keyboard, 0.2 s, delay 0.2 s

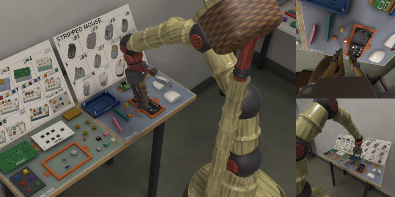R 56 1260 1373, 23 97 -11, 45 -1 89, 20. Base. Camera 1327, 4 67 74, 100 -6 0

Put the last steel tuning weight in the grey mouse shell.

> a34 s32 q7
